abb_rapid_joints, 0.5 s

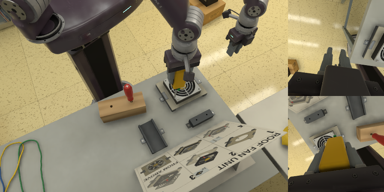R joints -31 31 32 78 0 39 -119, 435 39 249, 0 -1 -100, -49 -87 0, 46. L joints 22 45 36 70 1 29 -40, 471 353 141, 1 0 -100, -30 -95 0, 20. Torso joints 918. Base. Camera 642 -280 821, -36 29 -88, 69 72 -5
T_ROB_R: MoveAbsJ [-31.2,30.7,31.8,78.4,-0.4,39.1,-119.2], vmax, fine, tool0;
T_ROB_R: g_MoveTo 46.2;
T_ROB_L: MoveAbsJ [21.7,45.3,35.5,69.7,0.7,28.9,-39.7], vmax, fine, tool0;
T_ROB_L: g_MoveTo 20.0;
Set_torso [918.1];
Set_base [0.0,0.0,0.0];

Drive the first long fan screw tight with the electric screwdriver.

T_ROB_R: MoveAbsJ [-33.6,35.8,31.5,74.5,-0.1,37.6,-117.0], vmax, fine, tool0;
T_ROB_R: g_MoveTo 36.0;
T_ROB_L: MoveAbsJ [21.7,45.2,35.5,69.8,0.7,28.9,-39.7], vmax, fine, tool0;
Set_base [0.0,-0.1,0.0];
